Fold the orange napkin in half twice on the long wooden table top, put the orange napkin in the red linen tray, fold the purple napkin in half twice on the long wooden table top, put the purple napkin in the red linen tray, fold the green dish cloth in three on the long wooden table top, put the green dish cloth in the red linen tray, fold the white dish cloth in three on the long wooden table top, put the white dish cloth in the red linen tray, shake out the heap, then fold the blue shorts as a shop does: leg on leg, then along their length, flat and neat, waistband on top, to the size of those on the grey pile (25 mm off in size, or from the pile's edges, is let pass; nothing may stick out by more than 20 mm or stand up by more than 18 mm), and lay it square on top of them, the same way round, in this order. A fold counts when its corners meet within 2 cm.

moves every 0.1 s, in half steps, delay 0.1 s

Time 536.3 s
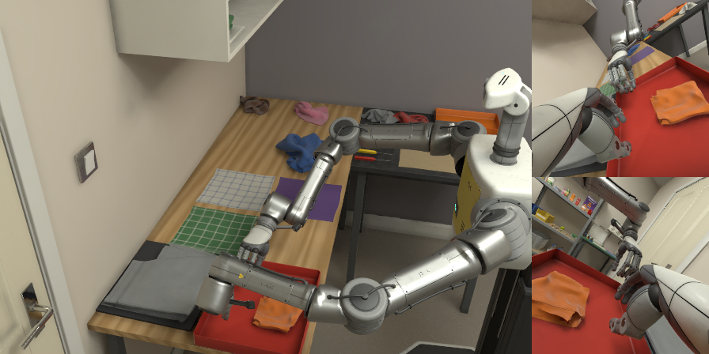C532 R488781554478587455457450425034t514525634i525575635m506576635r488577631e567711648 L473776514500598518502518402035t514475634i525424635m507424635r489423631e555723463

R500498504480484512500
R500500504480484512500
R500502502478484510500
R498502502480484508500
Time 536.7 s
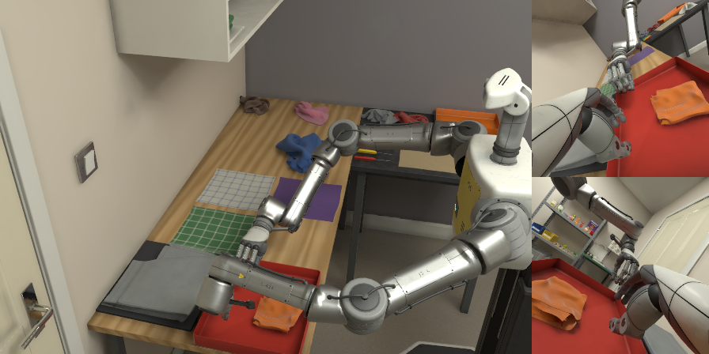C532 R487781554477577440471436429034t514525634i525575635m506576635r488577631e567714644 L473776514500598518502518402035t514475634i525424635m507424635r489423631e555723463

R498500500482486508500
R500502500486490506500
R502500500490494504500
R502498500494496504500
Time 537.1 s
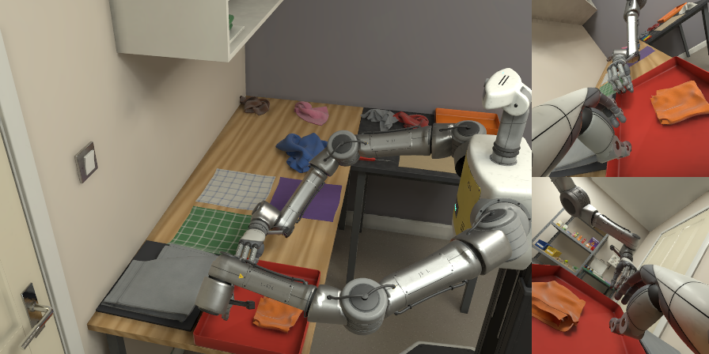C532 R486781553479569431480428434034t514525634i525575635m506576635r488577631e566720639 L473776514500598518502518402035t514475634i525424635m507424635r489423631e555723463

hold
hold
R504498502
Rr500499500
R506498502504502498500
